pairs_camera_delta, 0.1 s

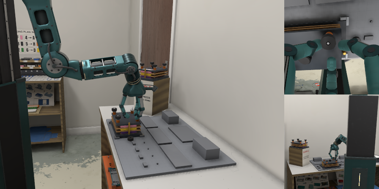R -38 91 992, -4 97 24, -34 22 -92, 32, tips 0 -26 152, 19 11 152, -21 12 152. Base. Camera 425, 3 -97 -24

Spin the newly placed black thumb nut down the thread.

position x=+21 y=+2 z=-3 rotation rx=-0.2 ry=+0.3 rz=-0.4 grip=+1 thumb thumb_x=+0 thumb_y=+1 thumb_z=+0 index index_x=+2 index_y=+1 index_z=+1 middle middle_x=-1 middle_y=+0 middle_z=+0 | base forward=+0 left=+0 turn_left=+0.0
